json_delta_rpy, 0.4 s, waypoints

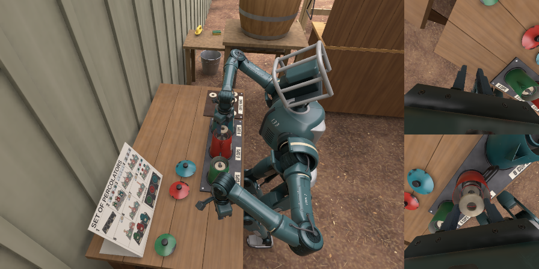R 347 -63 200, 0 0 -100, -58 -81 0, 55. L 331 429 223, 1 0 -100, 36 -93 0, 24. Base. Camera 347 860 1103, 8 -69 -72, -99 -12 0

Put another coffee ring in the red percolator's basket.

{"right": {"position": {"x": 0.1, "y": -0.1, "z": -20.2}, "rotation": {"roll": 0.4, "pitch": 0.2, "yaw": 0.0}, "grip": 0.46}, "left": {"position": {"x": -0.1, "y": 0.1, "z": -0.1}, "grip": 0.22}, "base": {"forward": 0.0, "left": -0.1, "turn_left": 0.0}}
